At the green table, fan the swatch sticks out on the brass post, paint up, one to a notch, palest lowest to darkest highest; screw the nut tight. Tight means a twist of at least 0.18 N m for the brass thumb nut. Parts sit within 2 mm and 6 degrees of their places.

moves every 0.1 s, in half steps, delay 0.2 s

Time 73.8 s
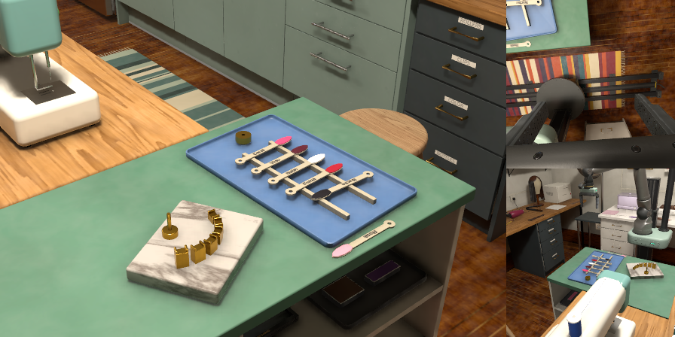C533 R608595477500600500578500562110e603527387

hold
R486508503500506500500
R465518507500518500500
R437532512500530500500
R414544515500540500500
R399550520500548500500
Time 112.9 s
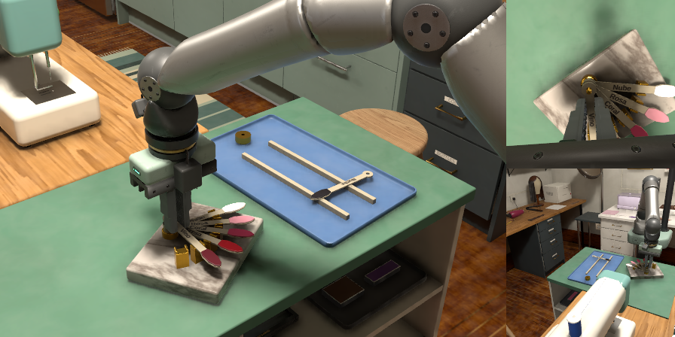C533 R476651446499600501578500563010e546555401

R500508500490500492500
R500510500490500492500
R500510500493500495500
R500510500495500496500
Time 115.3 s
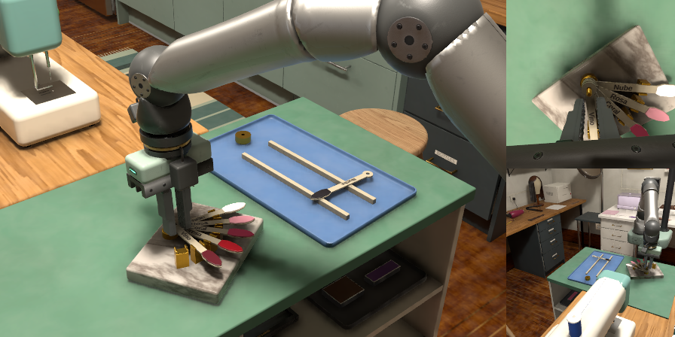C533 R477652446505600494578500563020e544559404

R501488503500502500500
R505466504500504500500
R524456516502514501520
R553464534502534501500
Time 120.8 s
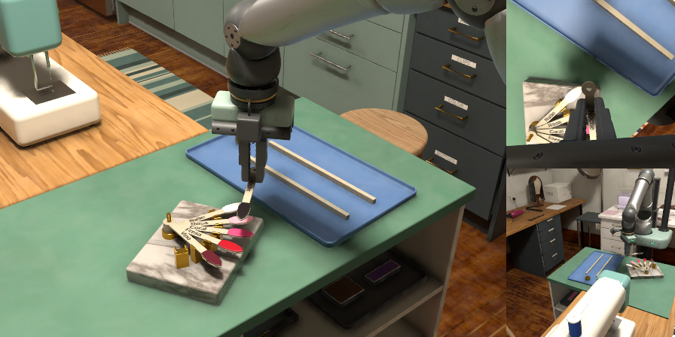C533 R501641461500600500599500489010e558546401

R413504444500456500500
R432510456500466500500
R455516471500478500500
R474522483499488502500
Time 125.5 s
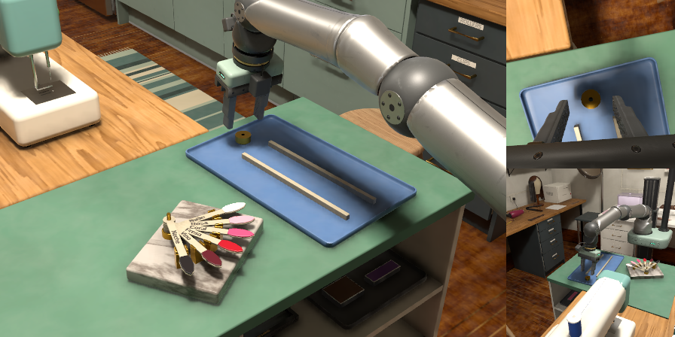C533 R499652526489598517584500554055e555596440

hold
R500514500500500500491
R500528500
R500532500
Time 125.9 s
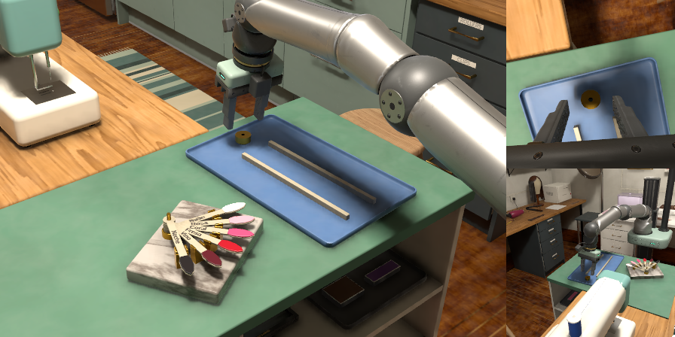C533 R499652526489598518584500554055e555595440

R500526500
R500522500
R500518500
R500510500
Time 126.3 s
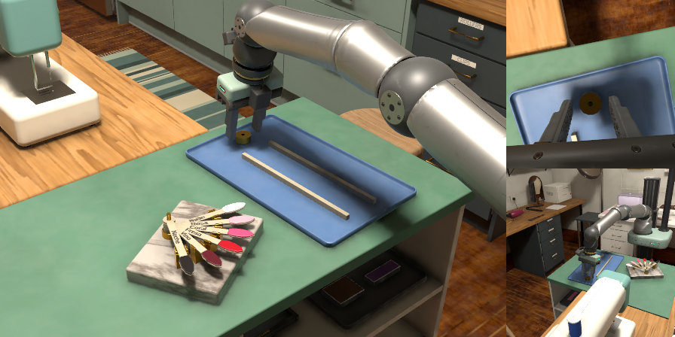C533 R499658526489598518584500554046e555596440

hold
R500500500500500500460
R500500500500500500460
R500500500500500500460
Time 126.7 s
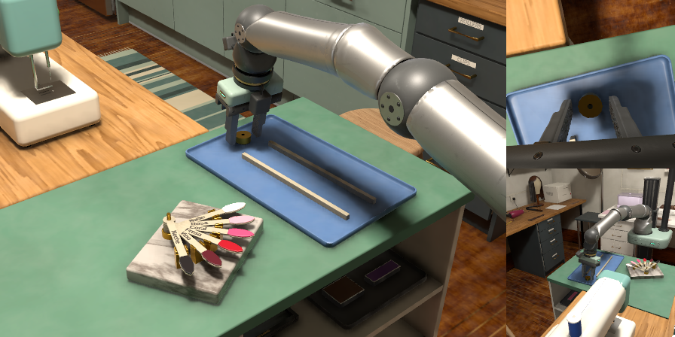C533 R499660526489598518584500554046e555596440

R500500500500500500490
R500500500499500502490
R500500500499500502490
hold
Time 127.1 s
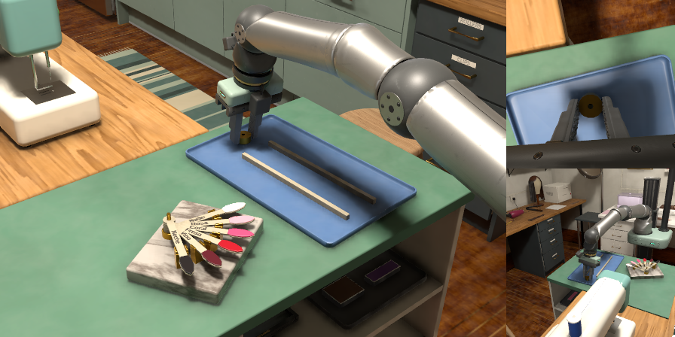C533 R499660526489598518584500554029e555596440

hold
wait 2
R500474500
R499446497
R495416485
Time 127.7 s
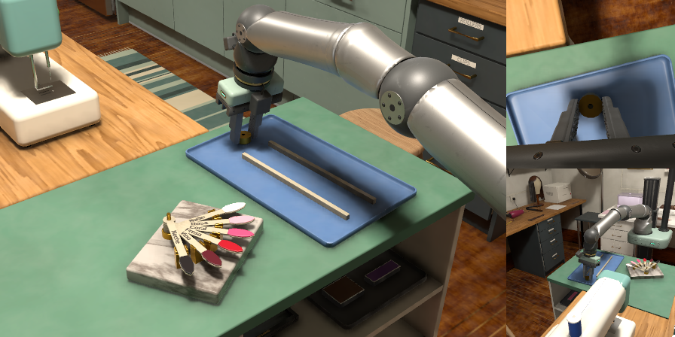C533 R499660526489598517584500554028e555596440

R490408470
R480432447
R474470425
R469488410
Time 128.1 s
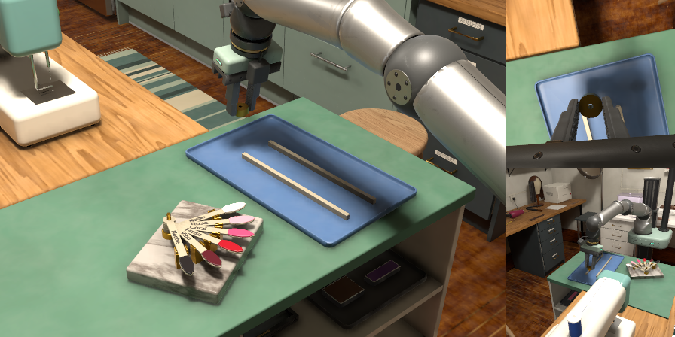C533 R498642521488598518584500554028e555588437

R465492398
R463498388
R462500386
R461498388
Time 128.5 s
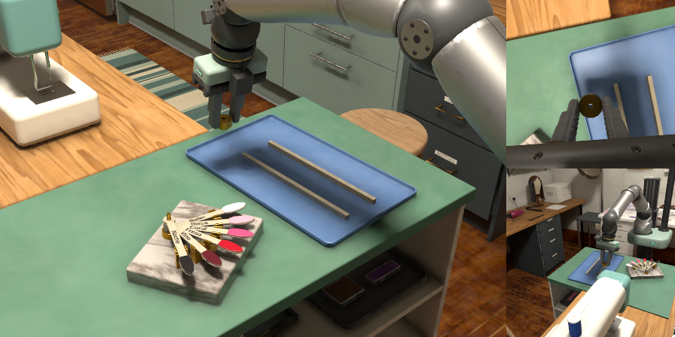C533 R490640500488598518584500554028e554567424

R462498386
R462498386
R461500388
R463502397
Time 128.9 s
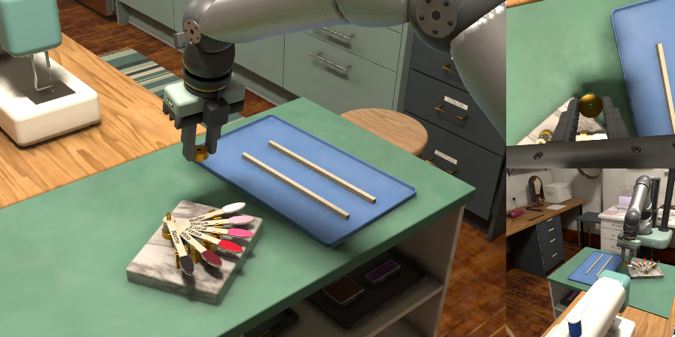C533 R482640475488598518584500554028e552555409

R471504415
R479512438
R487520463
R492520482
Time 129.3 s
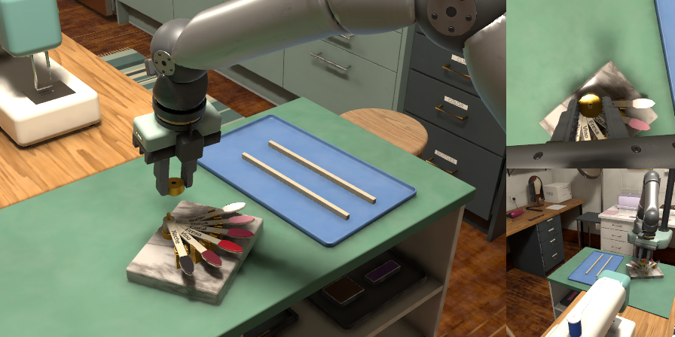C533 R474640454488598518584500554028e550549397

R497510492
hold
hold
hold
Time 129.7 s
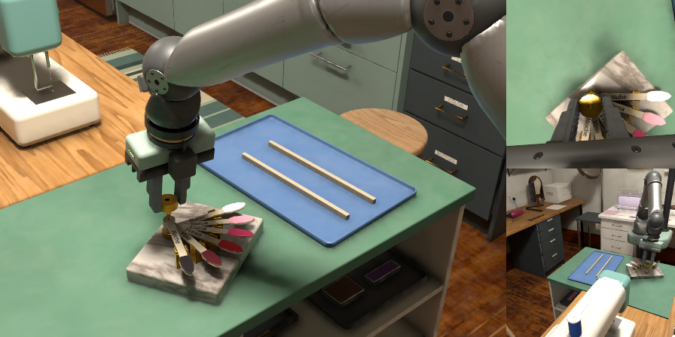C533 R473644450489598517584500554028e549549395

R499506502
R499512502
R500514500
R501510498
R501512498
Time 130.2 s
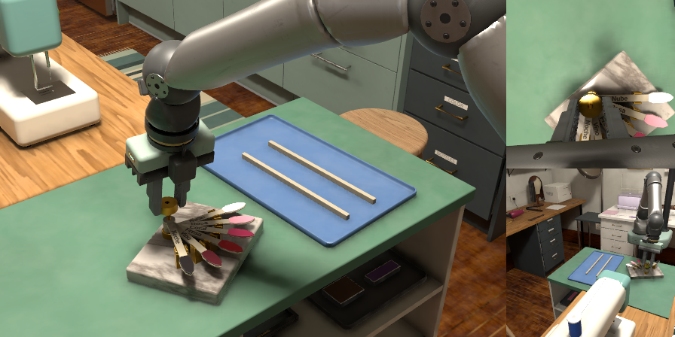C533 R473645450488598517584500554029e548550395

R501516498
R501518498
hold
hold
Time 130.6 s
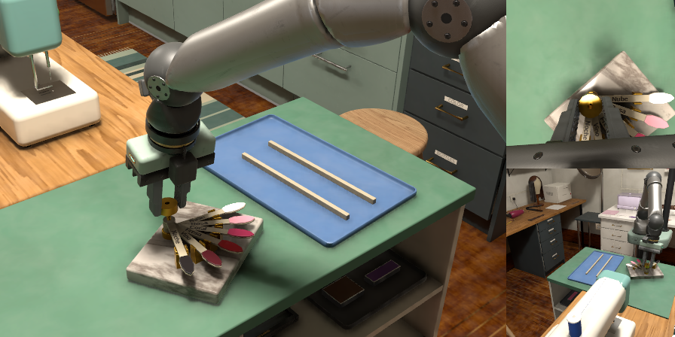C533 R473645450488598518584501554029e548550395

R503512499
R503506499
R503502499501500498500
R503500497
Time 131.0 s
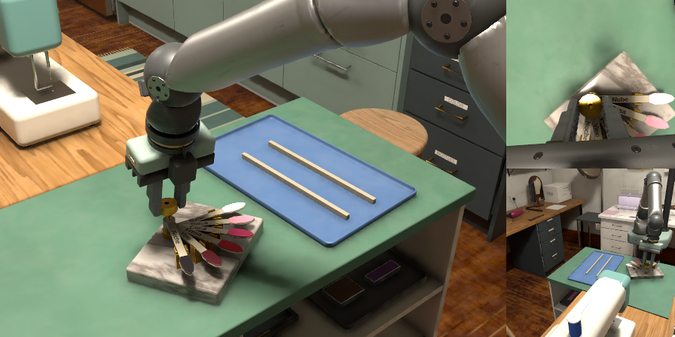C533 R473646450488598518584501554028e548550395

R501496498504500501500
R500494500505500504500
hold
hold
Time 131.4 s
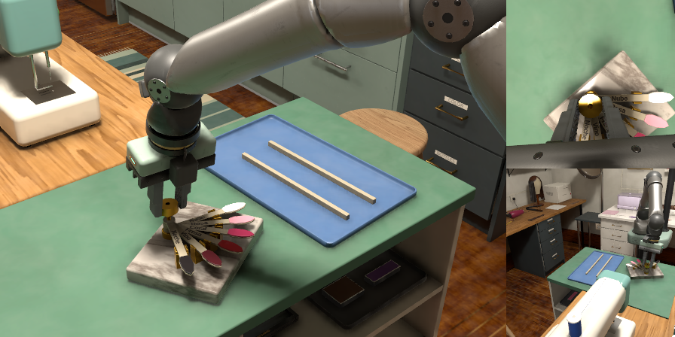C533 R473645450487597520584500554028e549549394

hold
R500500500502500501500
R500500500504500501500
R500502500
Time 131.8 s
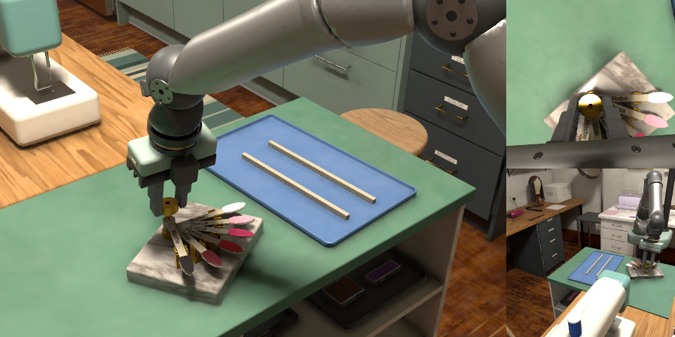C533 R473645450487597521584500554028e549549394

R500506500
R500508500
R500508500
R500508500
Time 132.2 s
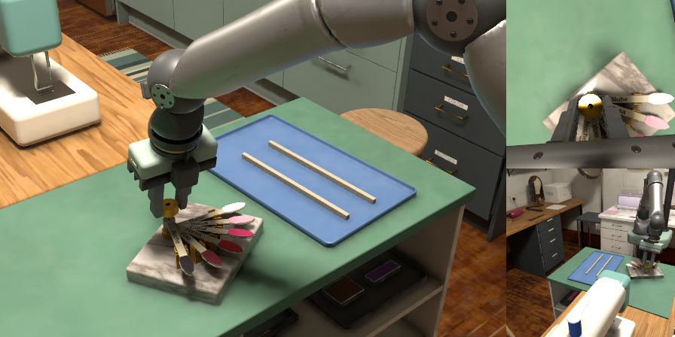C533 R473646450486597522584500554028e549548393

R500506500
hold
R500502500
hold
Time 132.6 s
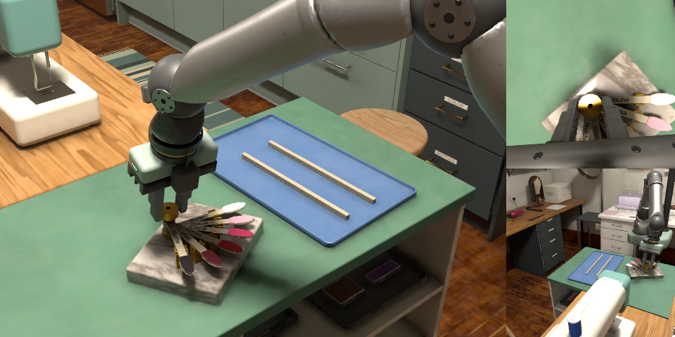C533 R473647450486597522584500554028e549549393

hold
R500502500500500500512
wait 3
R500500500500490500500
R500500500498476499500
